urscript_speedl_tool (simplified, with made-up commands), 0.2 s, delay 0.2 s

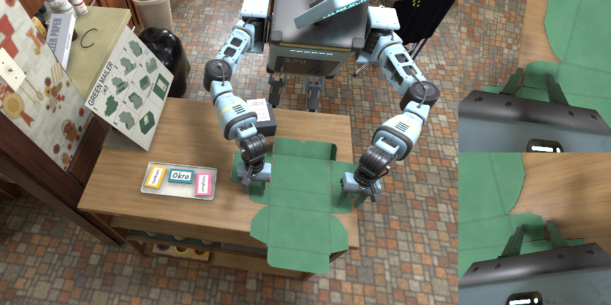R 74 995 436, 4 95 -30, -99 8 11, 48. L 403 993 387, -13 95 -28, -98 -9 17, 48. Base. Camera 1879, -1 86 52, 100 2 0

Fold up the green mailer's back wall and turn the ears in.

right: speedl(in_tool([-0.008, -0.001, 0.019, 0.00, 0.00, 0.00]), a=5)
right: rq_move(143)
left: speedl(in_tool([-0.003, -0.001, 0.021, 0.00, 0.00, 0.00]), a=5)
left: rq_move(143)
set_base([0.000, 0.000, 0.00])
